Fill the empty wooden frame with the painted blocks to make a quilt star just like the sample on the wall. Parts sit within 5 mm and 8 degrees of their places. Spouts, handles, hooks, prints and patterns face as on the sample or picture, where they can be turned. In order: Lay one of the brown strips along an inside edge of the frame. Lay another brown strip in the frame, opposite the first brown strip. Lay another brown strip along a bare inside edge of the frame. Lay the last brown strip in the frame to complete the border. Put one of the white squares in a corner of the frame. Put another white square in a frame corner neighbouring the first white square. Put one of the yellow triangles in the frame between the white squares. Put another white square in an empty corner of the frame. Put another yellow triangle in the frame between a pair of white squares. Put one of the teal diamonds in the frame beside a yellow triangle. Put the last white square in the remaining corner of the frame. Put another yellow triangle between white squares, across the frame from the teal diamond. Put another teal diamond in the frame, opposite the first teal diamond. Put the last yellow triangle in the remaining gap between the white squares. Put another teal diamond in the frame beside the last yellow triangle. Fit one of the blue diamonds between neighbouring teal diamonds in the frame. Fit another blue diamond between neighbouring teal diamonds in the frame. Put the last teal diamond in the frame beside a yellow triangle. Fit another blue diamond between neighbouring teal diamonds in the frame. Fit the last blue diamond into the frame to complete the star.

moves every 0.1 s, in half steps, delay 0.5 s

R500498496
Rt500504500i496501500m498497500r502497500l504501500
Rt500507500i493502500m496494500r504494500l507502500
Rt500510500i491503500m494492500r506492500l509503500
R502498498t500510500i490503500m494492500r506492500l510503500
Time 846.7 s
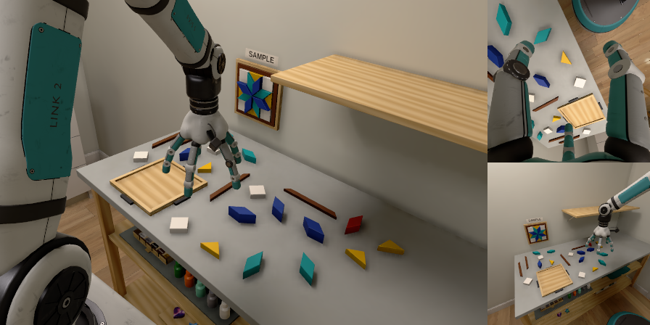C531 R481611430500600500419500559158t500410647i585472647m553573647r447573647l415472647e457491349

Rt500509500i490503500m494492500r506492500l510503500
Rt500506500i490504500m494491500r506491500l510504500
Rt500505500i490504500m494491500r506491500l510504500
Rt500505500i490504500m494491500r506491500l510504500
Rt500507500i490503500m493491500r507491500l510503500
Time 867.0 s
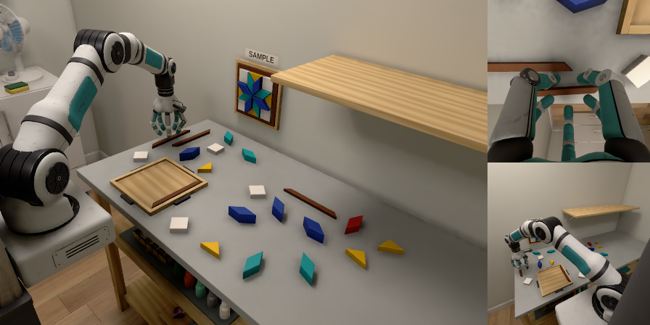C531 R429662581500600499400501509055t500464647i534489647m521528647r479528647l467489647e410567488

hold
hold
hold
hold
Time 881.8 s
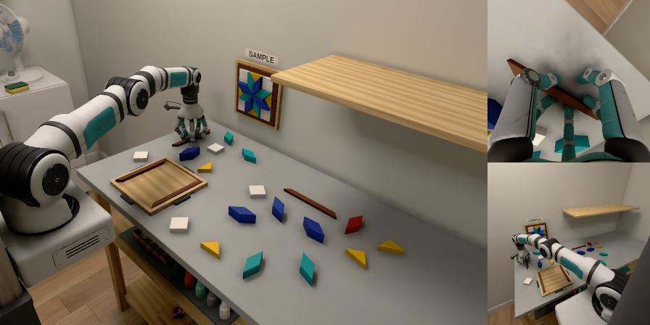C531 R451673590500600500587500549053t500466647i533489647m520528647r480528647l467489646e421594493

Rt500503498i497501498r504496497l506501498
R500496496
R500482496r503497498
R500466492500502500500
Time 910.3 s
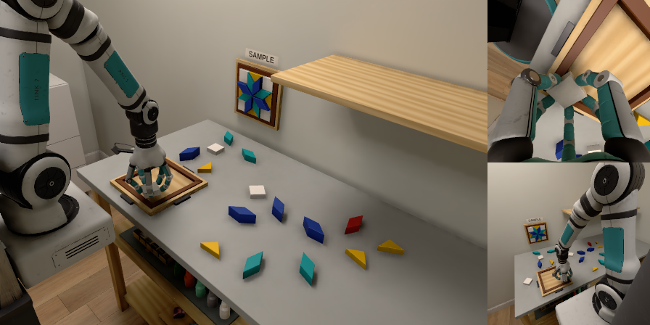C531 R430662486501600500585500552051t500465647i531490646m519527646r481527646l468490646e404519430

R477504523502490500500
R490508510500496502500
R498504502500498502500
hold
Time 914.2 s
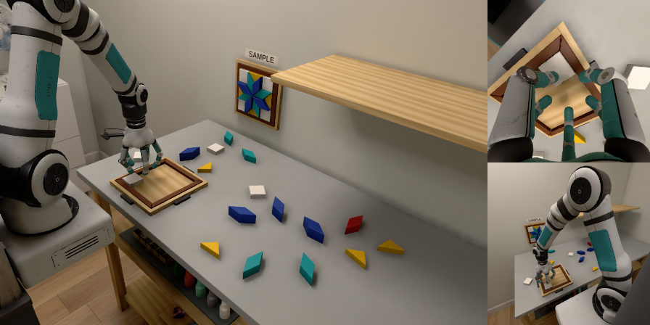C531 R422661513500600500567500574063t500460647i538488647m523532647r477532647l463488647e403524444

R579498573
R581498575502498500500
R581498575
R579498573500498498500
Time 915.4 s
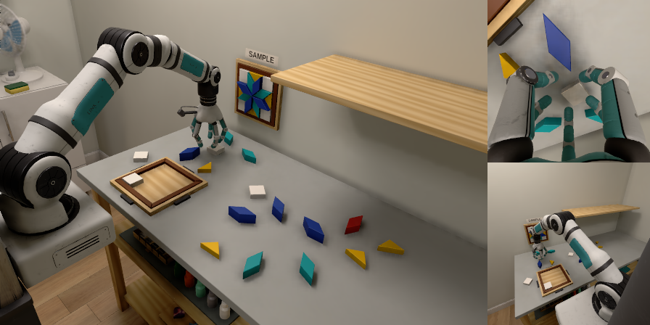C531 R475662562499600499563501577064t500460647i538487647m523533647r477532647l462488647e430562478

hold
hold
hold
hold
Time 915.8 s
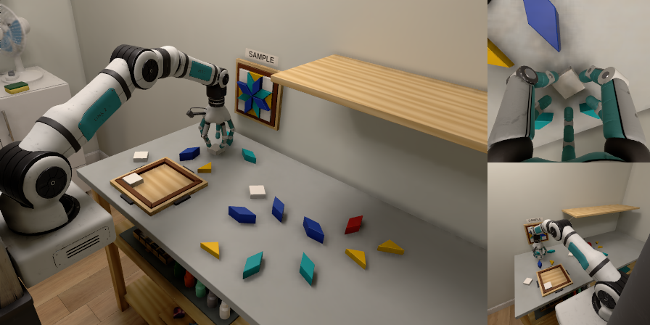C531 R478665566500600500563500578064t500460647i538487647m523533647r477532647l462488647e433569481

hold
R498496496
hold
hold
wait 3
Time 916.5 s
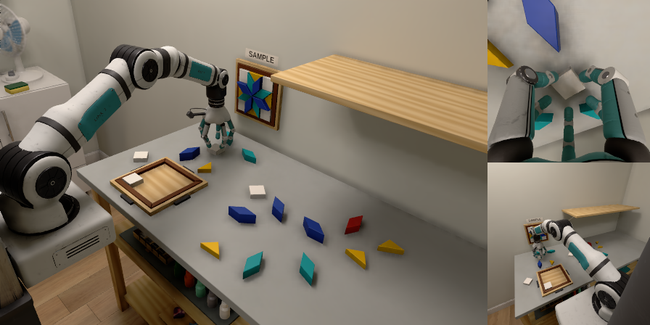C531 R478665566500600500563500578064t500460647i538487647m523533647r477532647l462488647e432569481

hold
R500504498
R500514498
R500522498
R500522498
R500518498
R500510498502502500500
R500504498
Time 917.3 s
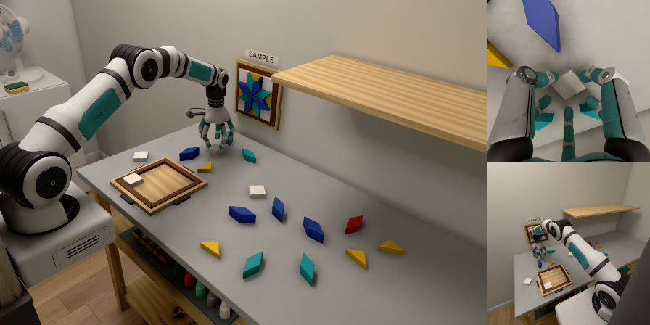C531 R478666566500600500563500578064t500460647i538487647m523533647r477532647l462488647e433569481

hold
R500498496
Rt500503500i497501500m498497500r502497500l503501500
Rt500505500i495502500m497495500r503496500l505502500
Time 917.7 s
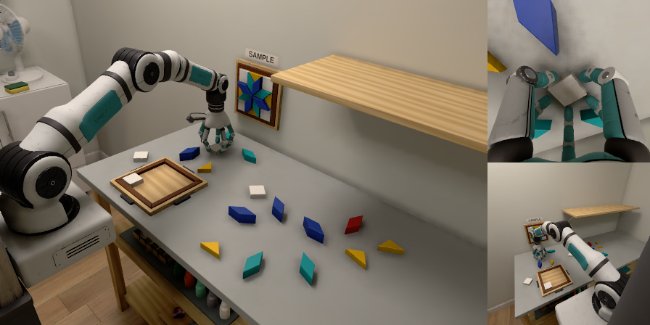C531 R478670566500600500563500578064t500460647i538487647m523533647r477532647l462488647e433571482

Rr503496500
Rt500505500i495502500m497496500r503496500l505502500
Rt500505500i495502500m497496500r503495500l505502500
Rt500499500i495502500m499498500r501499500l505502500
Rt500499500i495502500m500500499l501500500
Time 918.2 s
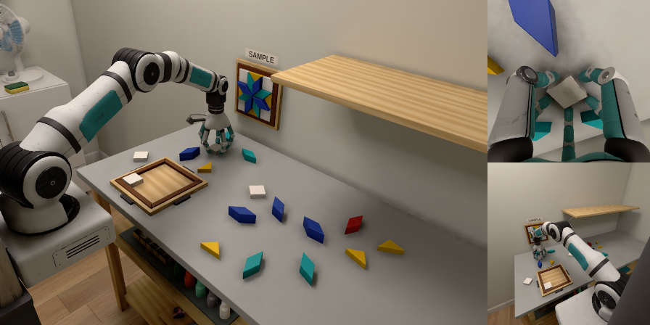C531 R478671566500600500563499577061t500462647i537488647m522531647r477531647l463488647e433571482

Rt500505498i496501498m497495498r503495498l504501498
Ri495501498m496494498r504494498l505502498
Rr504494498
R500488498
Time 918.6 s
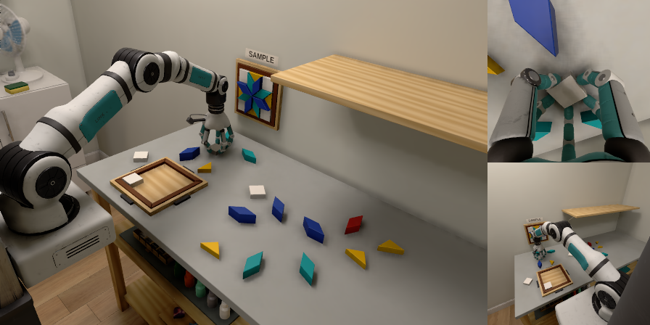C531 R478671566500600500563499577053t500465647i531490647m520528647r480528648l468490647e433571482

R498474496
R490456488i495502498m498496498r502495498l505501498
R473444473
R452448454500502500500
R433468437
R423488429500504502500
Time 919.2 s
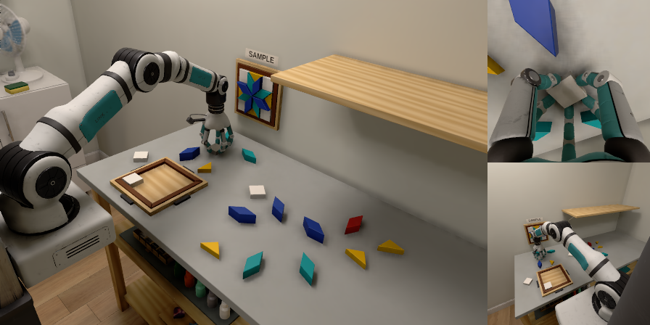C531 R478670566500600500563500577051t500465647i531490647m519527647r481527647l469490647e433570481

R421496425
R419498425498504500500i496501499m499495499
R419498425498504500500
R421498427
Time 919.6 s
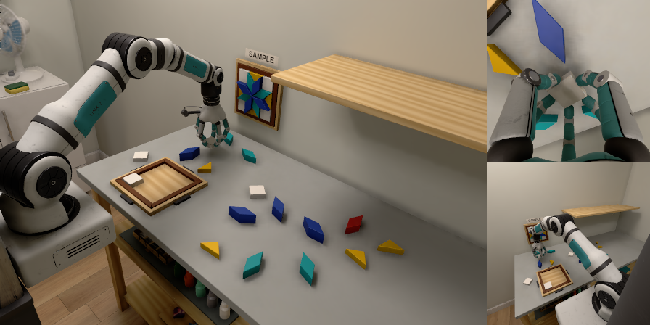C531 R471660559501600501564499577051t500465647i531490647m518527646r481527647l469490646e427554474

R425498429500502502500
R431502437500504502500
R444506446
R462512464
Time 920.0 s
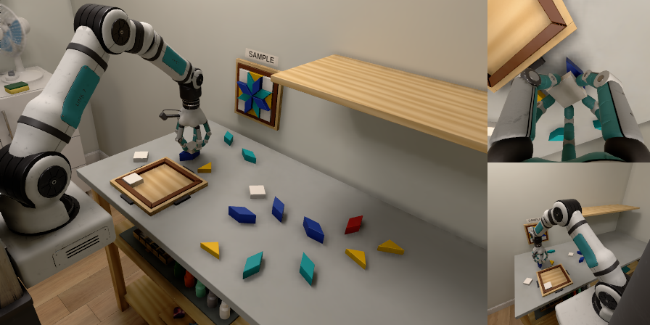C531 R453660544501600501566499575051t500465647i531490647m519527646r481527647l469490646e418539464

R483516481i495502498r501495499
R496514494
hold
hold
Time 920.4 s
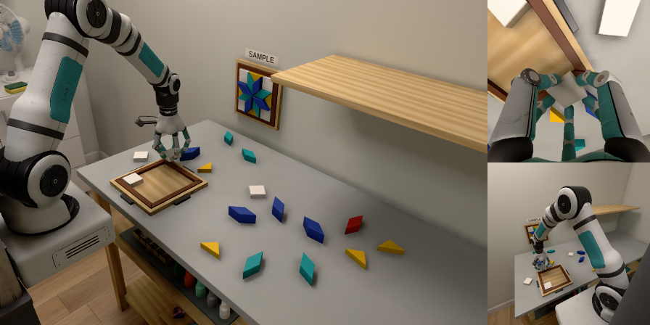C531 R438660530500600501568499574051t500465647i531490647m519527647r481527647l469490646e411531456

hold
hold
hold
hold
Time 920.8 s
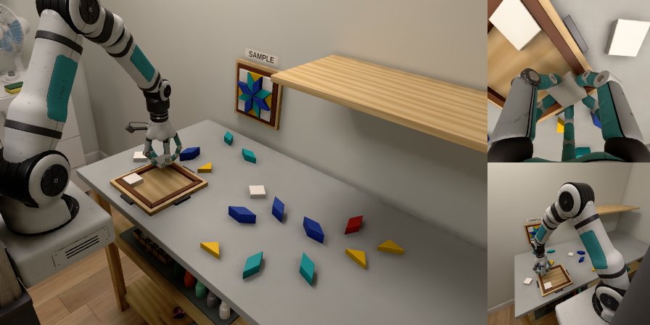C531 R434664527500600501568500574051t500465647i531490647m519527647r481527647l469490646e410531456

R500502496
R502508496
R502516496
R502520498m499494498r500494498
R500514502
R500506504
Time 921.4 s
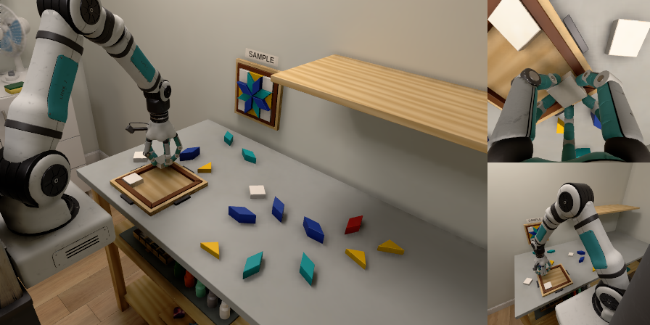C531 R434664527500600501568500574051t500465647i531490647m519527647r481527647l469490646e410531456

hold
hold
hold
Rt500503499i498501499m500498499r500498499l502501499
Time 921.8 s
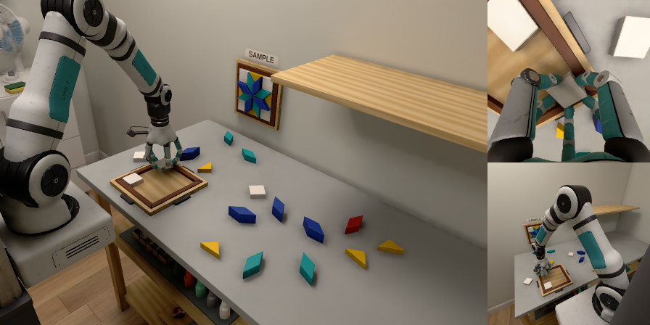C531 R435668527500600500568500574051t500465647i531490647m519527646r481527647l469490646e411533458

Rt500501500i499500500m500499500r501500500l501500500
Rt500499500i501500500m500501500r500501500l499500500
Rm501501500r499501500
Rt500499500i501500500l499500500
Rt500499500i501499500m501501500r498501500l499499500
Rt500497500i503499500m502502500r498502500l497499500
Rm502502500r498503500
Rt500499500i503499500m502502500
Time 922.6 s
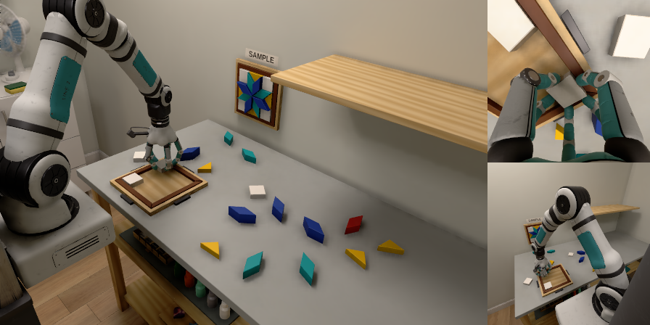C531 R435668527500600501568500574053t500463647i532490647m519528646r481528647l468489647e411533459

hold
R502492498t500501499m501501500l499500500
R504480498
R524472499500496500500t500505500i496501500m498497500r502497500l504502500
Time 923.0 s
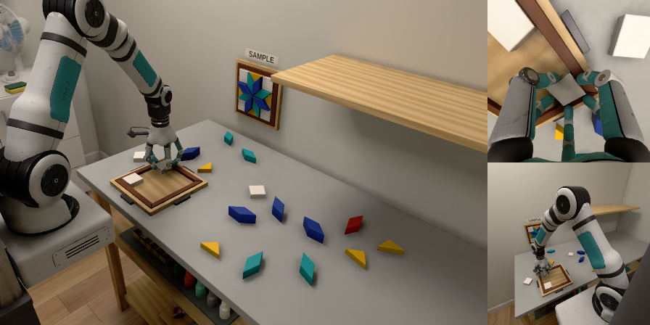C531 R435668527500600501568500574058t500461647i534489647m521529646r479529647l465488647e411533459

R558476500500490500500i494502500m498496500r503496500l505502500
R586486500500484500500t500505500m498496500r503496500l505502500
R598494502500482498500t500502499i497501499m499498499r501498499l502501499
R598498502500484498500t500504499i495502498m497496499r503496498l505502498
R594498502500484500500t500501500i499500500m500501500r500499500l501500500
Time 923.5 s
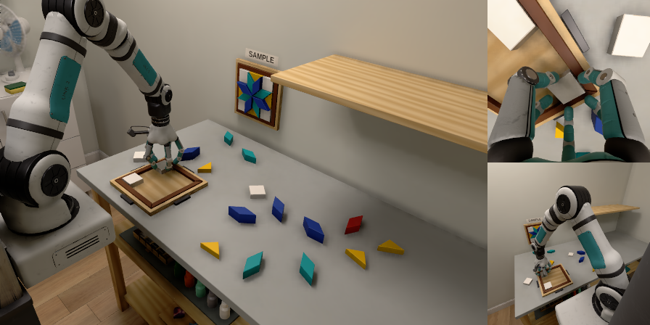C531 R435666527500600500567500574060t500462646i536488647m522530646r478531647l464488647e411532457

R582498499500486500500t500503499i496501499m498497499r502497499l504501499
R568500499500488498500i497501499m498498499r502497499l503501499
R546504498500492498500t500500501i502499501m500500501r500501501l499500501
R522510499t500500501i500500499m500500501r501500500l501500500
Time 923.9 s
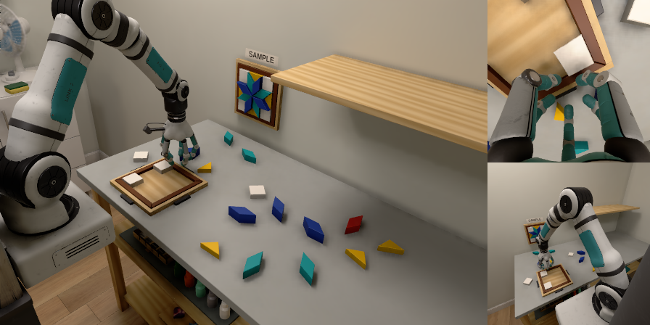C531 R454663528500600500559500581050t500467646i530490647m520526646r481527646l469490646e420535458

R508510500t500499501i503499501m501501501r499502501l497499501
hold
Rr499501501
hold
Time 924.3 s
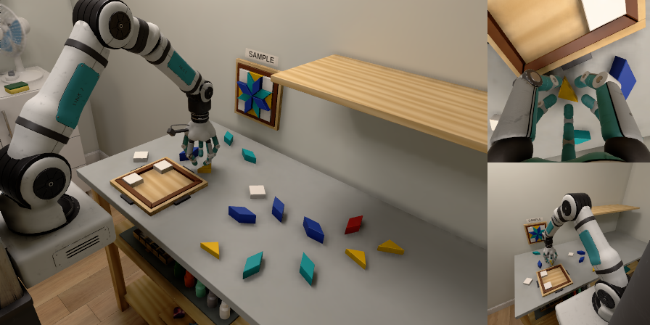C531 R470664528500600500550500586044t500470645i526491645m518524645r483524645l473491645e427540460

hold
Ri501500500
hold
hold
